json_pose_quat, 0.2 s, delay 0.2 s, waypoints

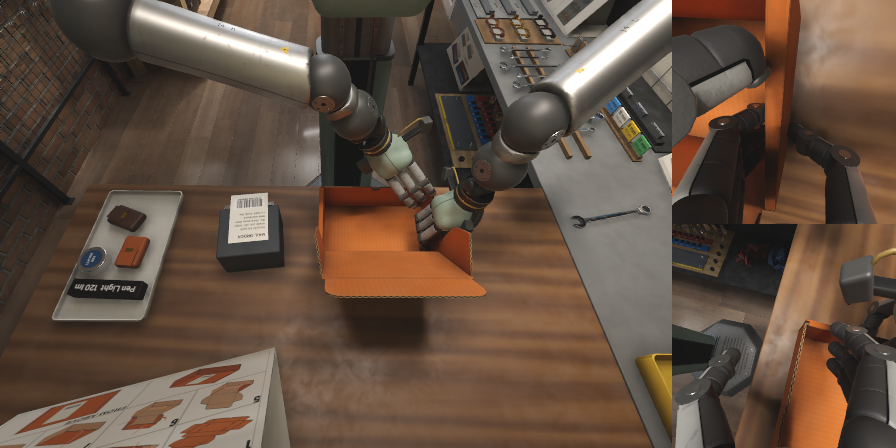R 396 73 84, -9 58 -81, 96 26 7, 100, tips 0 -60 145, 23 58 147, 0 58 147, -23 58 147. L 517 114 25, 0 -16 -99, 6 99 -16, 3, tips 0 11 142, 23 -10 145, 0 -10 145, -23 -10 145. Base. Camera 823 -118 612, -52 4 -86, 6 100 2
{"right": {"position": [0.396, 0.073, 0.084], "rotation": [0.221, -0.571, -0.761, -0.213], "gripper": 0.100, "thumb": [0.000, -0.060, 0.145], "index": [0.023, 0.058, 0.147], "middle": [0.000, 0.058, 0.147], "ring": [-0.023, 0.058, 0.147]}, "left": {"position": [0.517, 0.114, 0.025], "rotation": [0.002, 0.028, 0.996, -0.081], "gripper": 0.003, "thumb": [0.000, 0.011, 0.142], "index": [0.023, -0.010, 0.145], "middle": [0.000, -0.010, 0.145], "ring": [-0.023, -0.010, 0.145]}, "base": [0.000, 0.000, 0.000]}

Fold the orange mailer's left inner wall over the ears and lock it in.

{"right": {"position": [0.397, 0.075, 0.072], "rotation": [0.222, -0.567, -0.764, -0.213]}, "left": {"position": [0.516, 0.115, 0.022], "rotation": [0.002, 0.027, 0.997, -0.079], "gripper": 0.000, "thumb": [0.000, -0.007, 0.135], "index": [0.023, 0.004, 0.138], "middle": [0.000, 0.005, 0.138], "ring": [-0.023, 0.004, 0.139]}, "base": [0.000, 0.000, -0.001]}
